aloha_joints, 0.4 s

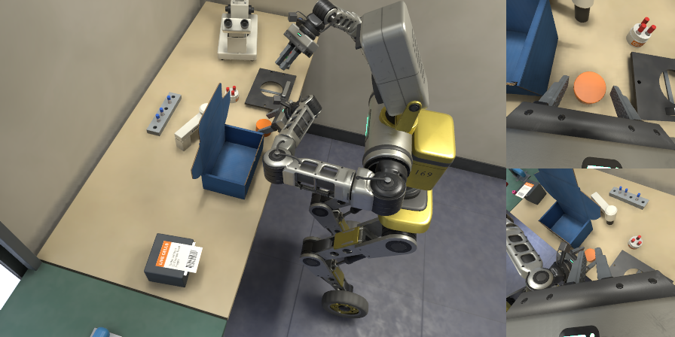R joints 68 71 -33 125 -81 79 9, 410 -211 267, 50 50 -71, 71 -71 0, 18. L joints 79 -7 -96 96 -146 91 97, 434 -139 45, 71 -10 -70, -14 -99 0, 78. Torso joints 320. Base. Camera 270 835 1112, 12 -58 -81, -97 -24 3
[1.379, -0.126, -1.684, 1.670, -2.556, 1.597, 1.692, 0.71, 1.193, 1.236, -0.570, 2.181, -1.411, 1.384, 0.159, 0.16, 0.320, 0.000, 0.000, 0.000]

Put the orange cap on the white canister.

[1.529, -0.024, -1.555, 1.862, -2.392, 1.716, 1.676, 0.71, 1.228, 1.099, -0.649, 2.071, -1.415, 1.505, 0.007, 0.45, 0.319, 0.000, 0.000, 0.000]
